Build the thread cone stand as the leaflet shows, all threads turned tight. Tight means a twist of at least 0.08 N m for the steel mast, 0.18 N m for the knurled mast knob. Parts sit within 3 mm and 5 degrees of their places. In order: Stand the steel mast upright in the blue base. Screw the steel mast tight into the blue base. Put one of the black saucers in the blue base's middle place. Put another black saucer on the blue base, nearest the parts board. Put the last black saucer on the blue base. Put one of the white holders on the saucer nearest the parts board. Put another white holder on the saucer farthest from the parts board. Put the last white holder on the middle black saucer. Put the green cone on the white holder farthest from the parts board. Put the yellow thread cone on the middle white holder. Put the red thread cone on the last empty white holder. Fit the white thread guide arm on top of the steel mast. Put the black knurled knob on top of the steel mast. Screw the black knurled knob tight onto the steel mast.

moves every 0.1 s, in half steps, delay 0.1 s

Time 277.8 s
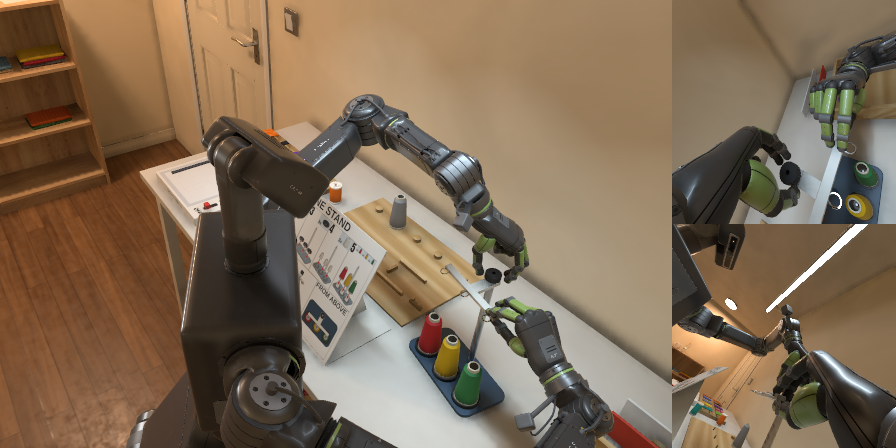C538 R584689427459534584486406531003t514535624i523553626m506553624r490543556l478542551e558683330 L588682449500600500401500512037t515480624i524427625m506427625r490460565l478460558e527639520

L497498500500386500500e544444409
L497498500502384501500l500501501e543454401
Rt501511497 L496500499500386503500e530446390
L494500498500386503500e514434382
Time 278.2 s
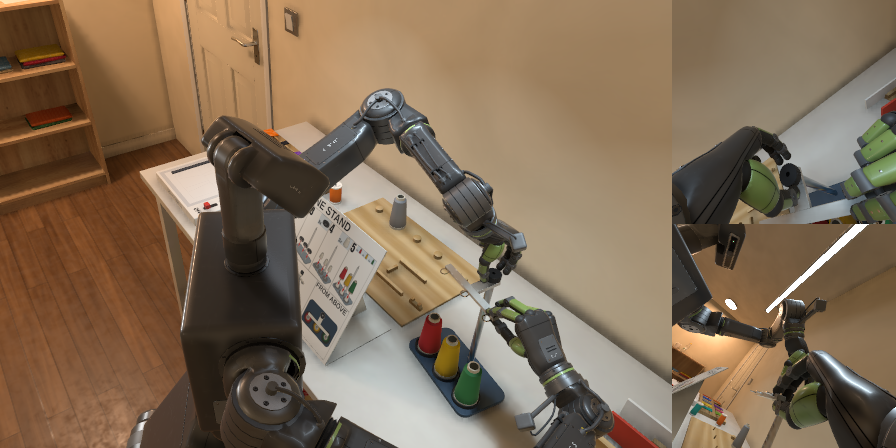C538 R584689427459534584486406531003t514535624i523553626m506553624r490543556l478542551e558683330 L588682449501600500424500435037t515480624i524427625m506427625r490460566l479461559e535629503

L494496501502384501500e516460392
L494496501502386501500t500497500i500503500m500504500
L494500501500402503500t500496500i500505500m500505500e522512432
L497500500500422500500t500496500i500505500m500506500
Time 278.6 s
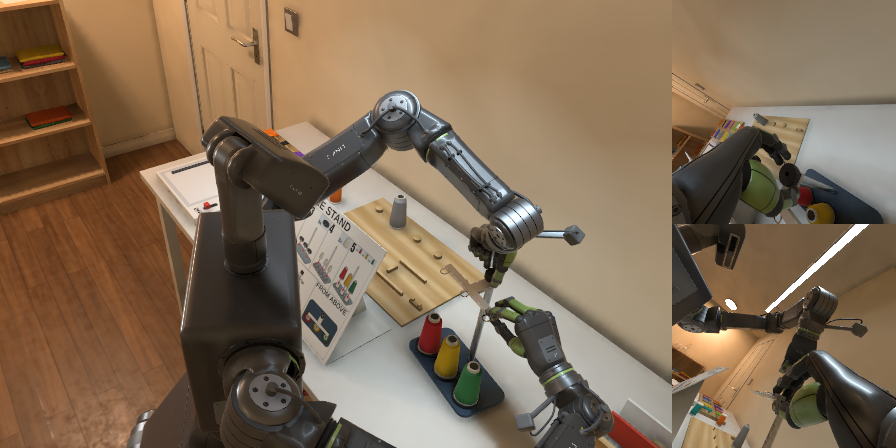C538 R584689426459534584486406531003t515535625i523553626m506553624r490543556l478542551e558683330 L588682449500600500500500400036t515479624i524428625m506428626r490460566l479461560e540621481

L497496500500452500500t500496500i500505500m500506500e508508471
L496498502500482500500i500505500m500506500
Lt500501500i500505500m500506500
Li500501500m500502499
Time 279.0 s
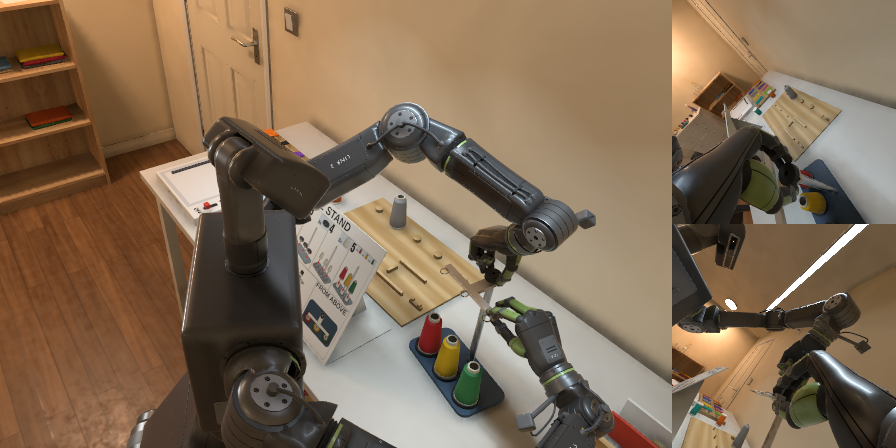C538 R584689426459534584486406531003t515535625i523553626m506553624r490543556l478542551e558683330 L588682449500600500538500407026t515475624i524435625m506435626r490460566l479461560e541622474

Lt500493499i500502499m500503498r500500499l500500499
Lt501486497i499504498m500505497r500500497l501500497
Lt501482496i499507498m499507497
Lt501484496r500500497l501499497
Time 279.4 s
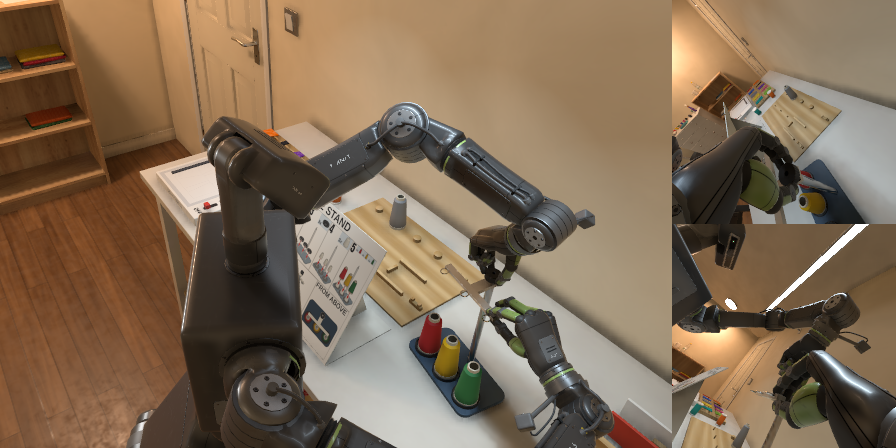C538 R584689427459534584486406531003t515535625i523553626m506553624r490543556l478542551e558683330 L588682449500600500537500407024t515475624i524436625m507437625r490460565l479461559e541622474

Lm500508497r500500497l501499497
Li499508498m500508497r500500497
L496498502500522500500r500500497l500500498
L499498502498554499500
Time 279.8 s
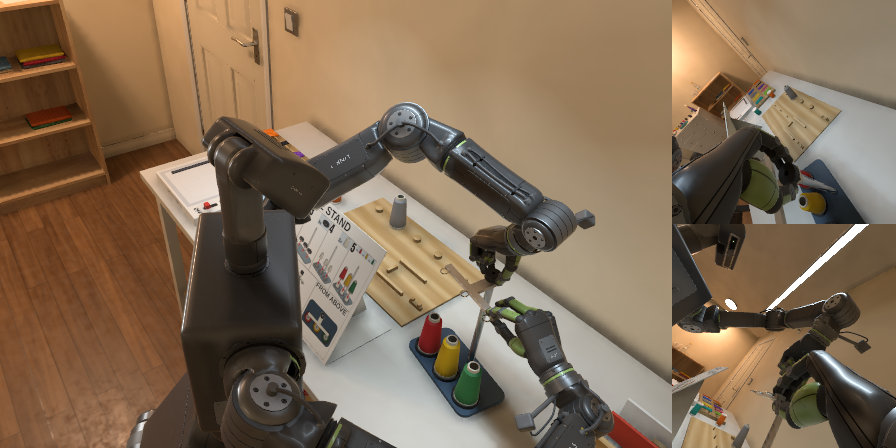C538 R584689427459534584486406531003t515535625i523553626m506553624r490543556l478542551e558683330 L588683449500600500536500407022t515474624i524436625m506437625r490460561l479460555e541622474

L499498502498582499500r500499497l500500498
L499498502498602499500e471476554
L500498503500612500500t500486497i499507498m500506498l500499498
L499498502500614500500t499490498i499505499m500504499r499499499
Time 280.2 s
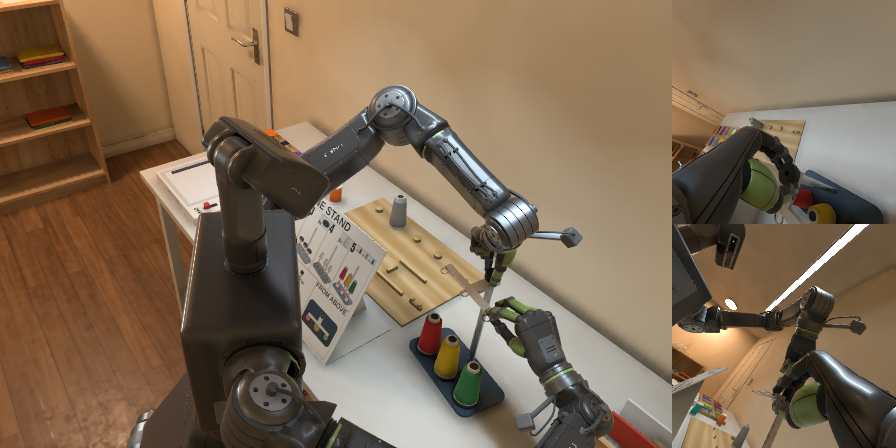C538 R584689426459534584486406531003t515535625i523553626m506553624r490543556l478542551e558683330 L588683449500600500472500404022t516474624i524436625m506437625r491459558l479460552e537618482

L500498500498614499500l500499499
Rt499512497 L500498500498614499500t499488497i499506498m500505498r500499499l500499499
L500498500498614499500t499489497i499506498r500499499
L498498499498614499500r500499499e461550595
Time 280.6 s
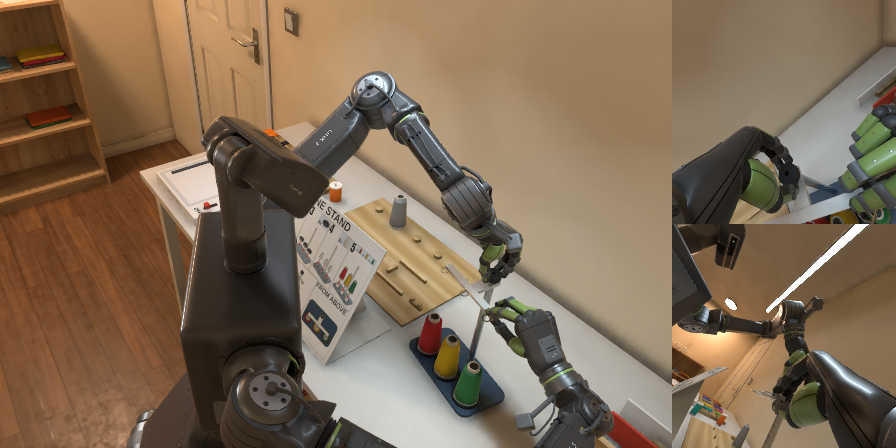C538 R584689427459534584486406531003t515535625i523553626m506553624r490543556l478542551e558683330 L588683449500600500409500458023t516474624i524436625m506437625r490458557l478459551e529620503

L497498500500608497500t499488497r500499499
L497498500501598498500t499486497i499506498
L497498500500592500500t499485496i499508498m500506498
L498498499500590500500t499485496m500507498
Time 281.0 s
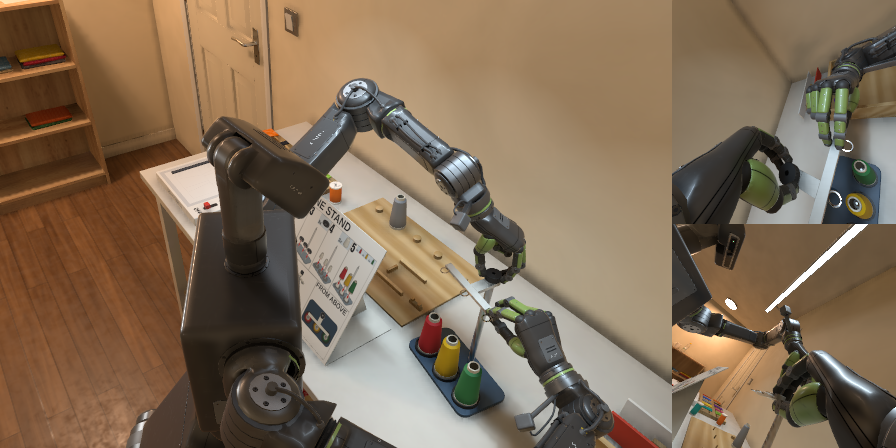C538 R584689427459534584486406531003t515535625i523553626m506553624r490543556l478542551e558683329 L588683448500600501406500534022t516474624i524435625m506437625r490457556l478458551e522631520

L498498499498590499500e518576520
L497496500499592502500t498485496m500507497e536598506
L496498502499596502500e552602483
L497498500500596500500
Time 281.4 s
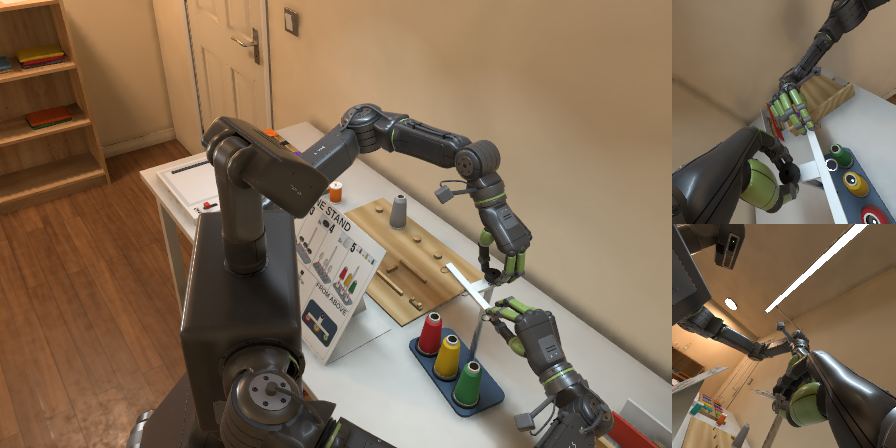C538 R584689427459534584486406531003t515535625i523553626m506553624r490543556l478542551e558683329 L588683448500600500441500581022t516473624i524435626m506437626r490457556l478458551e525647524

L494498501500586500500
L494498501499564502500
L496498502500532503500
hold
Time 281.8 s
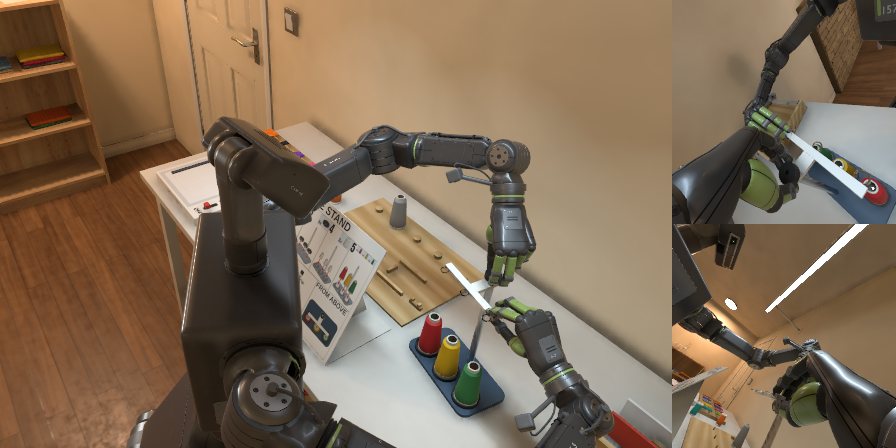C538 R584689426459534584486406531003t515535625i523554626m506553624r490543556l478542551e558683329 L588683448501600499500501600022t516473624i524435626m506437626r490457556l478458551e534657518

L496498502502502501500
hold
hold
L497498500502498501500t499492498i499505498m500505498
L496498502502496501500t500499500i500501500m500501500
